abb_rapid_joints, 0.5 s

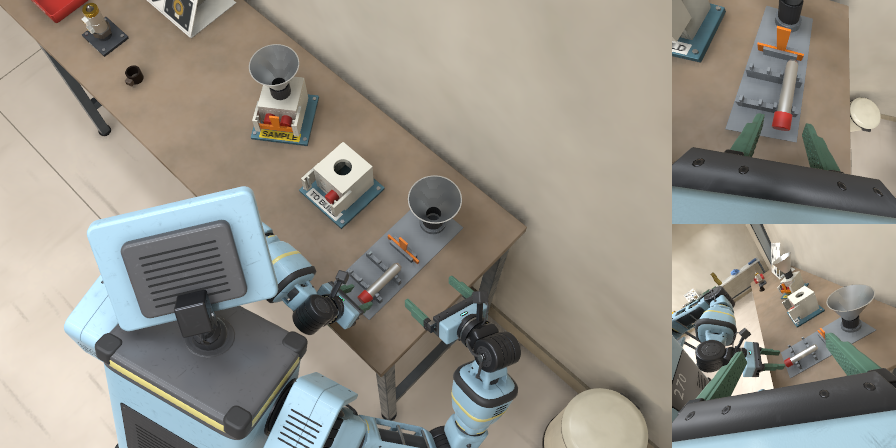R joints 44 47 25 116 -69 93 -14, 423 -332 1144, 37 85 -37, 84 -47 -25, 110. L joints 109 -8 -100 107 -136 90 101, 399 -150 940, 61 -18 -77, -29 -96 -1, 54. Torso joints 437. Base. Camera -93 -522 2701, 33 27 -91, 48 -87 -8
T_ROB_R: MoveAbsJ [43.8,47.2,24.7,115.6,-69.2,92.7,-14.1], vmax, fine, tool0;
T_ROB_R: g_MoveTo 110.0;
T_ROB_L: MoveAbsJ [108.6,-8.4,-99.6,106.9,-136.2,90.5,101.2], vmax, fine, tool0;
T_ROB_L: g_MoveTo 54.3;
Set_torso [437.2];
Set_base [0.0,0.0,0.0];

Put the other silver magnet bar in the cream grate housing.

T_ROB_L: MoveAbsJ [106.0,-8.7,-102.5,103.5,-139.2,87.7,101.2], vmax, fine, tool0;
Set_base [0.1,-0.2,0.0];
